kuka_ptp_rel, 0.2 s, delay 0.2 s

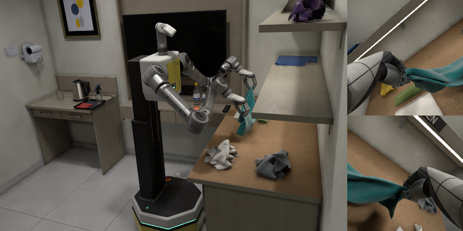R joints 50 29 -65 126 13 -105 83, 566 -24 184, 15 0 -99, 99 0 15, 2, tips 19 52 133, 24 71 134, 7 69 136, -11 66 132. L joints 16 45 -6 137 32 -93 38, 559 341 242, 17 -1 -99, -98 3 -17, 3, tips 18 -47 134, 24 -70 135, 7 -63 137, -11 -60 132. Torso joints 765. Base. Camera 884 -1787 887, -37 85 -36, 92 38 -7

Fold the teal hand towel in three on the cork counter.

R: PTP_REL {A1 -1.33, A2 0.15, A3 -2.39, A4 1.11, A5 -1.59, A6 -0.41, A7 1.48}
R: GRIP(0.0)
L: PTP_REL {A1 -1.84, A2 -0.18, A3 -0.52, A4 1.44, A5 0.50, A6 0.55, A7 -1.01}
L: GRIP(0.6)
